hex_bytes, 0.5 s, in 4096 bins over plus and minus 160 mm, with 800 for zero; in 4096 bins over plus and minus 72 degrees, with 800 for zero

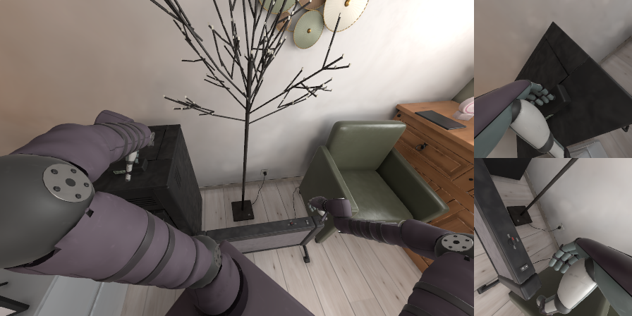R 464 862 410, 37 93 -4, -44 21 87, 60, tips 15 4 139, 21 79 141, 4 79 141, -13 80 136, -27 83 121. L -431 488 426, -27 92 -29, 32 -20 -93, 114, tips 15 24 137, 20 -108 141, 4 -109 140, -13 -110 136, -28 -111 118. Camera 1479, 0 71 71, 100 0 0

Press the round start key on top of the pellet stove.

80080080080080080079B8008008008008008008008008008008008008008008006FF89F548800800800000800800800800800800800800800800800800800800800
